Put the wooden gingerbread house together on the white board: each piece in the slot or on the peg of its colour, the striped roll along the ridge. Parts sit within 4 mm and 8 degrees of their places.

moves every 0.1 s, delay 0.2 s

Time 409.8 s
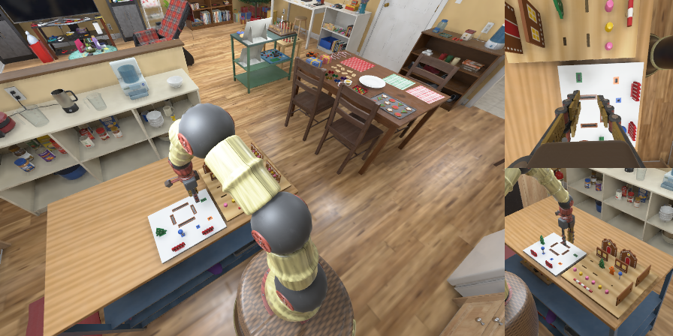C552 R433712376499600499552500415036e482564324

R541499536
R541499536
R542499537
R542500537
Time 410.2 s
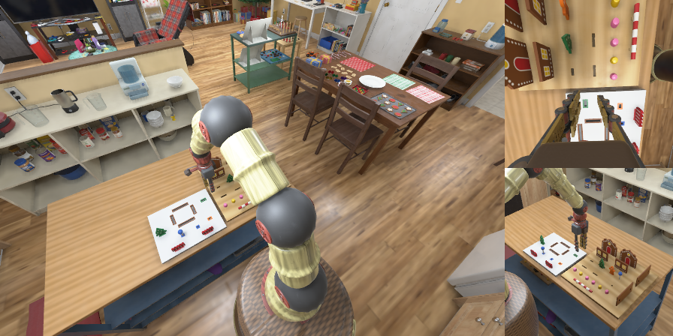C552 R452712393499600499552500415036e493566334

R541500536
R541500536
R541501535
R541501536
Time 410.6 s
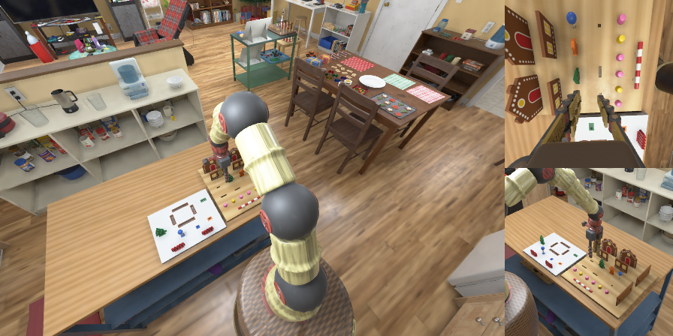C552 R467713406499600499552500415036e500568340

R541502535
R539503534
R535505530
R529507525
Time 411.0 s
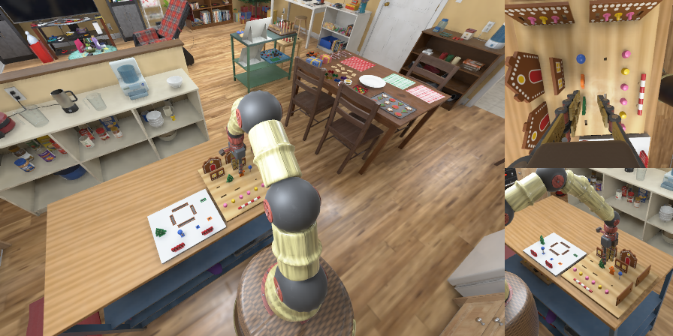C552 R485714422499600499552500415036e509573348

R522508519
R514509511
R506508505
R502504500
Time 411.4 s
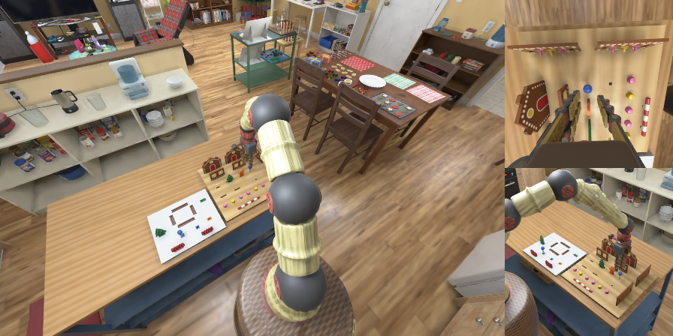C552 R498718434499600499552500415036e515580356

hold
hold
hold
hold
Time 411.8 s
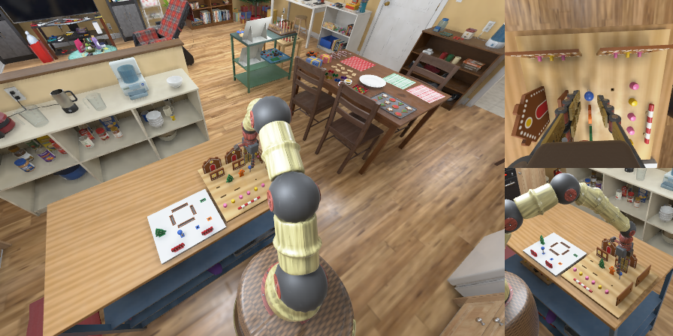C552 R499720435499600500552500415036e516581357

hold
R499498498
R498498498
hold
hold
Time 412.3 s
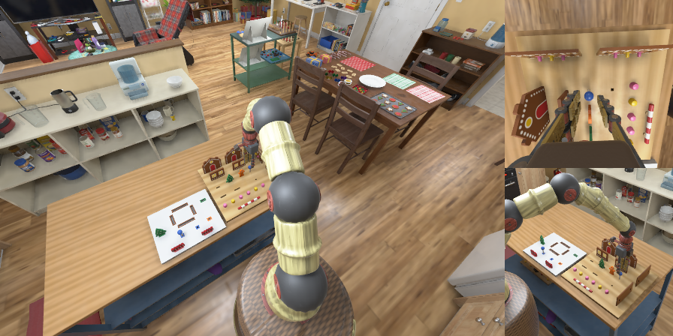C552 R499720435499600500552500415036e515581357

R500498498
hold
R500501498
R500505499
R500510499
R500514499
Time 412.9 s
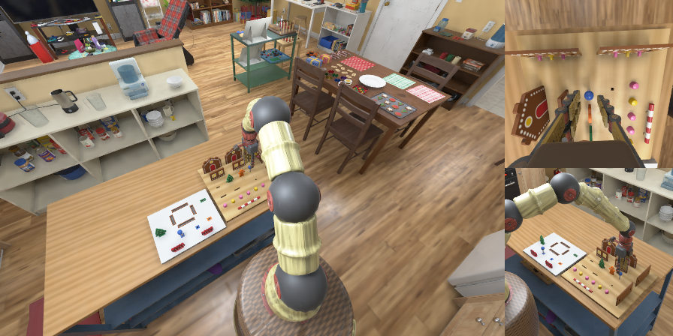C552 R499721434499600500552500415036e515582357

R500514498501500500490
R500510498
R500504499
hold
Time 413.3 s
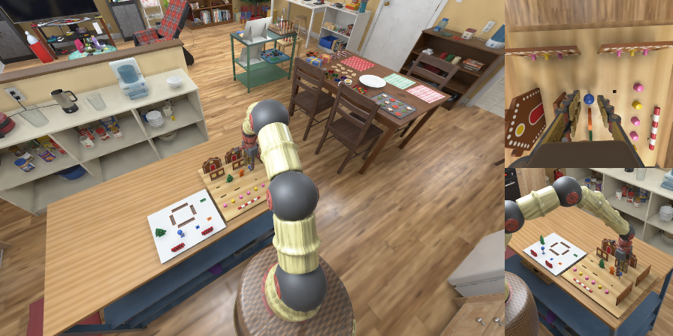C552 R499727434499600500552500415036e515586359

hold
R500498498500500500467
hold
hold
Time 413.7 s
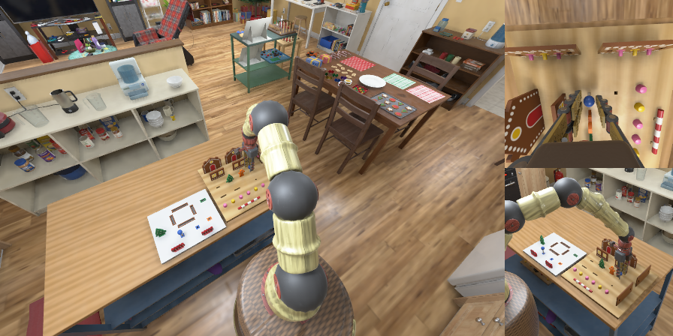C552 R499728435499600500552501415026e515586359

hold
hold
hold
hold
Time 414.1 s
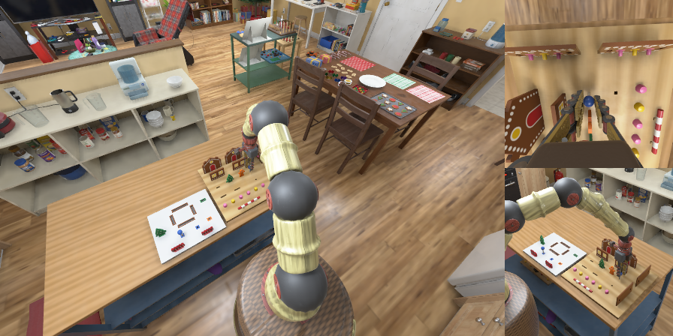C552 R499728434499600500552501415021e515586359

hold
R500491499
R500482499
R499468497
R497458494
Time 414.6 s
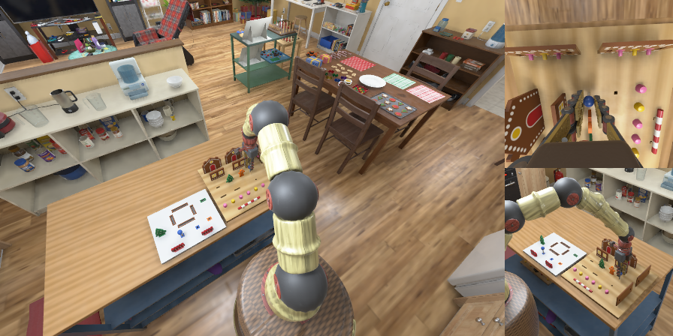C552 R499727434499600500552500415021e515586359

R493455489
R488461483
R481476473
R475490466
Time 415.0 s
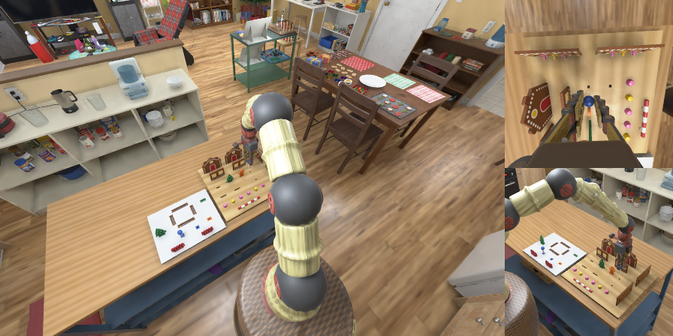C552 R498712433499600501552501415021e515575352

R471500460
R468502457
R468503455
R468503455
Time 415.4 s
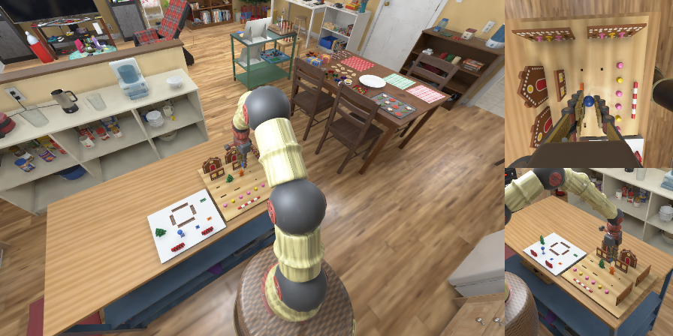C552 R488707420500600501552501415021e511567344

R468504455
R468504455
R468503455
R469503455
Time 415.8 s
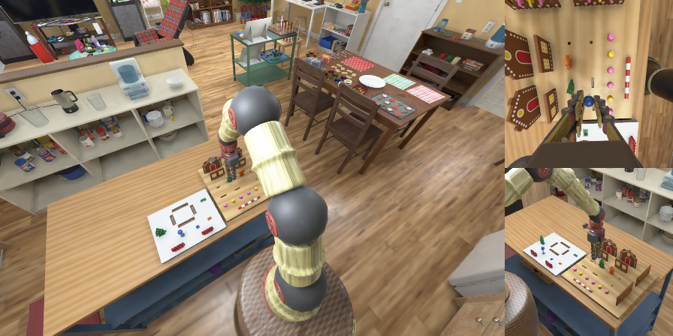C552 R474709402500600501552501415021e504563335

R469503456
R469504456499500501500
R469505457
R469505457
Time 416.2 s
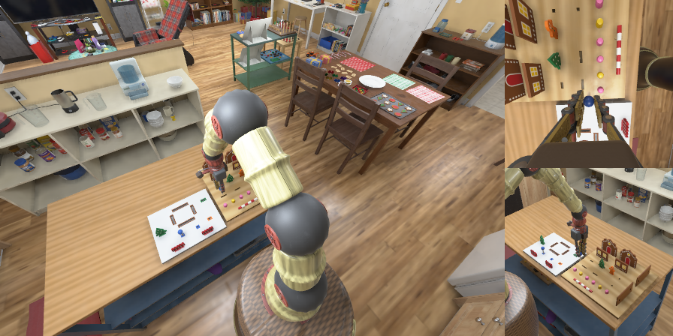C552 R461711383500600501552501415021e496560327

R469506456
R470507457
R472508459
R474509463
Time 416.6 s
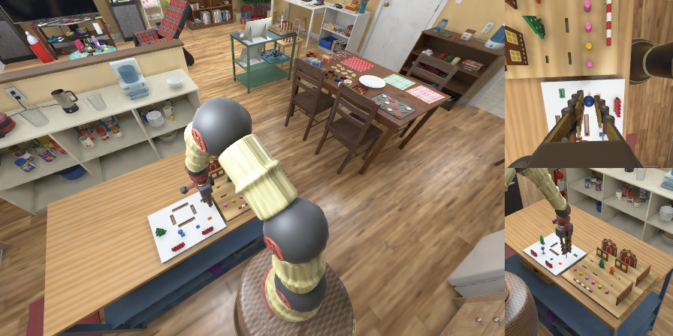C552 R445714363500600500552501415021e486560317

R479510469
R484511477
R491511487
R496510494
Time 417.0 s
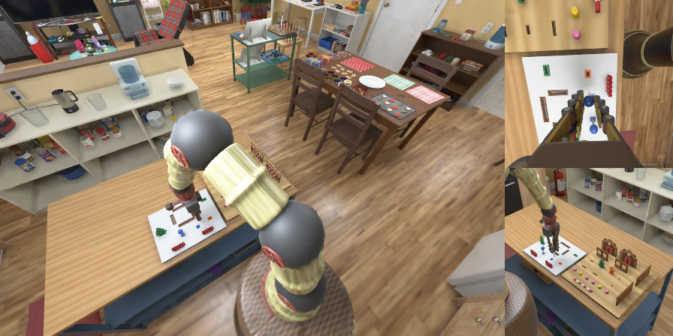C552 R436718350500600500552501415021e481561313

hold
hold
R502498500
Re491501507
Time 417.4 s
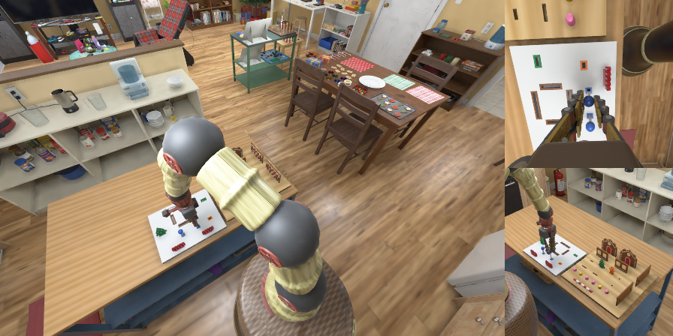C552 R433723346499600500552500415021e477564313

hold
hold
R502500500
R503500500501500499500
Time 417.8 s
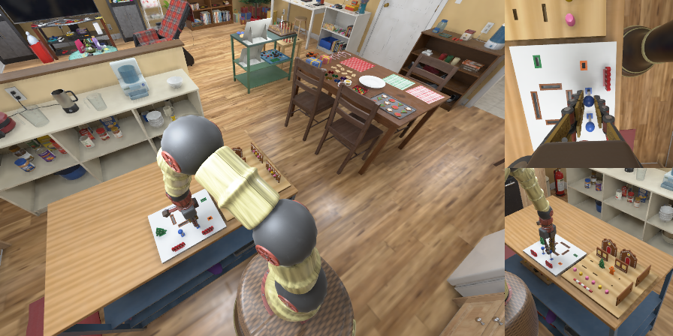C552 R433723346499600500552500415021e477563313

R503501500
R501501500
R501502500
R501502500
